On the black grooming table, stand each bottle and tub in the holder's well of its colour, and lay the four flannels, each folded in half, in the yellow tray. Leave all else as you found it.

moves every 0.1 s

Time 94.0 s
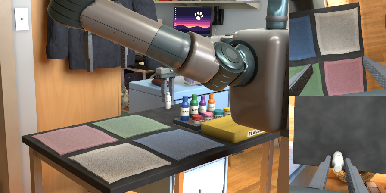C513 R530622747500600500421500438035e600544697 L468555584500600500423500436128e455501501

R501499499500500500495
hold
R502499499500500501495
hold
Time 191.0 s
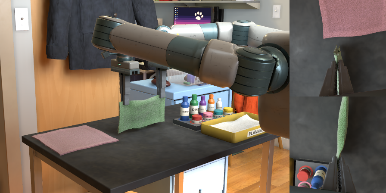C513 R518597667500600500437500578005e604529669 L481597636501600500437500578005e475523552

R518467483 L518466483
R527475474 L527475474
R533483468 L533484468
R537490465 L536490465e494489479
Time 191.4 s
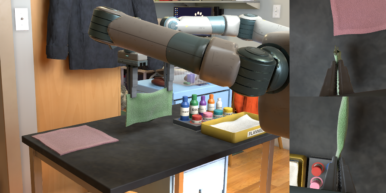C513 R527589659500600501437499578005e610523672 L489589628500600500437500578005e473516545

R538493464 L538493464
R538494464e521491508 L538493463
R539494464 L538494462
R539495464 L539494463
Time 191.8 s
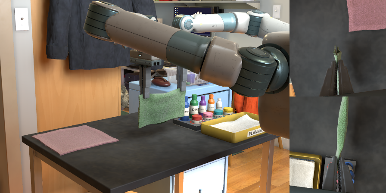C513 R539587647500600501437499578005e619519675 L502587616500600500437500578005e471513537

R540495465499499499500 L541495465e499491488
R543495469 L543495470
R546495474 L546495474
R549495481498500499500 L549495481498500499500
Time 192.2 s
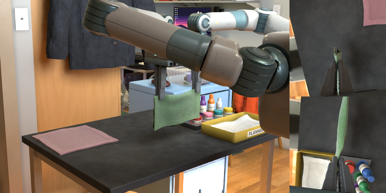C513 R554585636500600500436500577005e626517678 L516586605500600500437500578005e471509534

R551496487 L551495487
R552497494498500498500 L552496494498500499500
R553498500498500498500e543500510 L553498499498499498500e517489532
R553498505498500498500e546501509 L554498504
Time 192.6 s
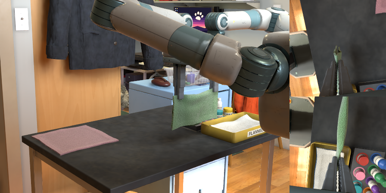C513 R571585635501600498436502577005e639516681 L534585604501600498437502577005e476505541

R553498507498500498500e549502508 L553498506498500498500
R553498508498500498500 L553498507
R553498508 L552498508499500498500
R552498508498500498500 L552499508499500498500
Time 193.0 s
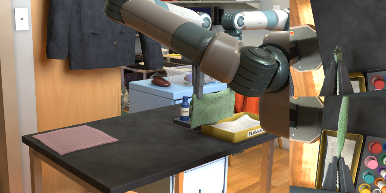C513 R589584638502600496436505577005e657517683 L551584606503600496437505577005e484501555

R550498509 L551499509498500498500
R548499510498500497500 L549499511498500498500
R547499512e550508496 L547499512498500498500e530497535
R544499513498500497500 L544499513498500498500
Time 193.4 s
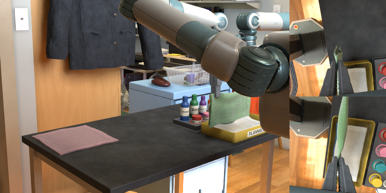C513 R603584641504600494436507577005e675520683 L566584610504600494437507577005e494500568

R542499515498500497500 L542499514499500498500
R540499515 L540499516498500497500
R538499517498500498500 L538500517
R537500517498500498500 L536500518498500497500e529505527
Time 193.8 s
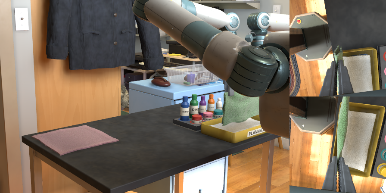C513 R619584647506599492437511577005e692524680 L581584616507599491437511577005e504501578

R535501517498500497500 L535501517
R532505515498500497500 L532505515499500498500
R526511512 L527511511499500498500
R517516507 L517517507
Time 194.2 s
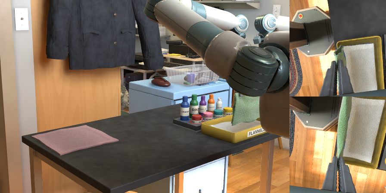C513 R629587653509599489437514576005e704529676 L592587621509599489437514577005e514502586

R509519503 L509520503
R504519499 L503519499
R501516498e503504499 L501516498
R500510498 L500510498
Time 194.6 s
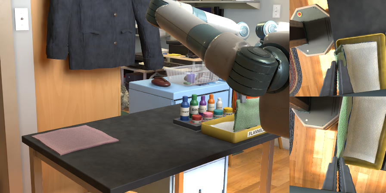C513 R631593653509599489437514576005e707532675 L593593622509599489437514577005e515507589

hold
L500501498
hold
hold
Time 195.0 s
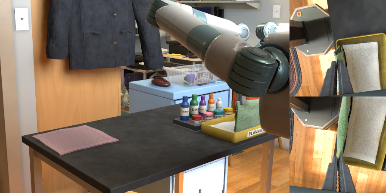C513 R631594653509599489437514576005e707532675 L593594622509599489437514577005e515508589

hold
hold
hold
R499499498 L499499498
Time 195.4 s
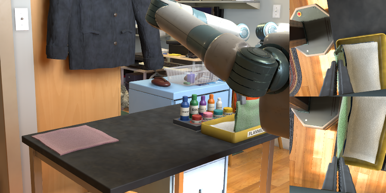C513 R631594653509599489437514576005e707532675 L593594622509599489437514577005e515508589

hold
hold
L499500499
hold
hold
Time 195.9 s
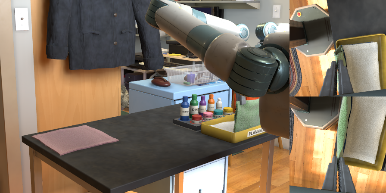C513 R630594653509599489437514576005e707532675 L593594622509599489437514577005e515508589

R499499499
hold
hold
hold
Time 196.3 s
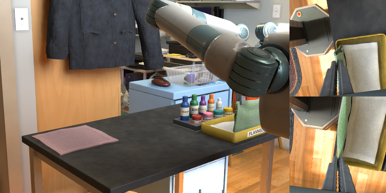C513 R630594653509599489437514576005e707532675 L593594622509599489437514577005e515508589

hold
hold
R498501501 L497501502
R495504504 L495503505
R493507507 L492505508e499504502
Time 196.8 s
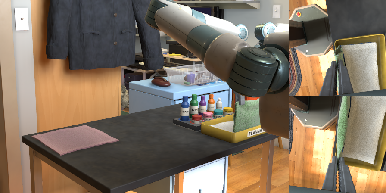C513 R629595654509599489437514576005e706532676 L592595623509599489437514577005e514509589

R491508508 L491506509
R491507509 L491507509
R491507508 L491507509
R492507509 L491507509
